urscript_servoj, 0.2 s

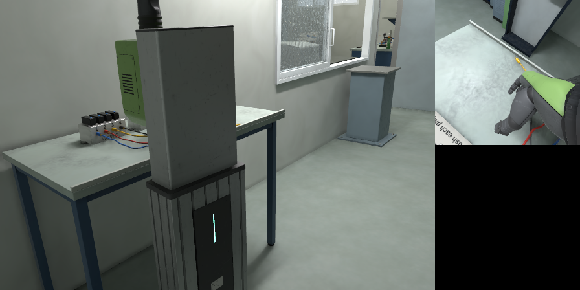R joints 64 36 42 -110 136, 578 -562 993, 48 -7 -88, -86 -27 -44, 50, tips 15 2 124, 15 91 125, 6 43 74, -10 40 66. Torso joints 692. Base. Camera -822 552 1343, 71 -63 -32, -67 -74 -4
servoj([1.1156, 0.6275, 0.7268, -1.9117, 2.3764])
rq_move(121)
set_thumb([0.015, 0.002, 0.124])
set_index([0.015, 0.091, 0.125])
set_middle([0.006, 0.043, 0.074])
set_ring([-0.010, 0.040, 0.066])
set_torso([0.692])
set_base([0.000, 0.000, 0.0000])

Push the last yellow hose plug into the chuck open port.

servoj([1.0889, 0.6657, 0.6869, -1.9276, 2.4976])
set_thumb([0.015, 0.001, 0.124])
set_index([0.015, 0.092, 0.125])
set_ring([-0.010, 0.041, 0.066])
set_base([0.000, 0.000, -0.0003])
